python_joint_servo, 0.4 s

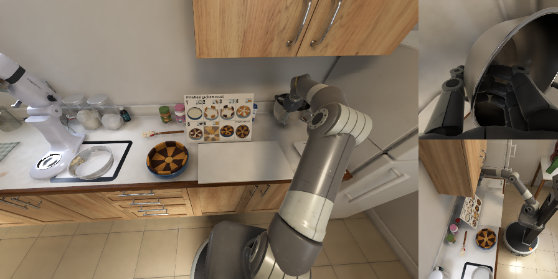R joints 22 47 20 61 -44 57 12, 859 -197 134, 43 -20 -88, 80 -37 47, 15, tips 0 -61 187, 30 -21 137, 0 -23 133, -30 -20 138. Torso joints 739. Base. Head 11 47. Camera 21 171 694, 67 13 -73, 18 -98 0
arm.servo_j([0.390, 0.823, 0.356, 1.060, -0.759, 0.990, 0.208])
arm.gripper.move(0.015)
arm.move_thumb(0.000, -0.061, 0.187)
arm.move_index(0.030, -0.021, 0.137)
arm.move_middle(0.000, -0.023, 0.133)
arm.move_ring(-0.030, -0.020, 0.138)
torso.move(0.739)
base.move(0.000, 0.000, 0.000)
head.move(0.186, 0.822)

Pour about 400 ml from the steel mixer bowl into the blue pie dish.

arm.servo_j([0.385, 0.625, 0.330, 1.369, -0.746, 0.850, 0.391])
arm.gripper.move(0.000)
arm.move_thumb(0.000, -0.037, 0.188)
arm.move_index(0.030, -0.026, 0.129)
arm.move_middle(0.000, -0.025, 0.131)
arm.move_ring(-0.030, -0.026, 0.129)
head.move(0.184, 0.821)
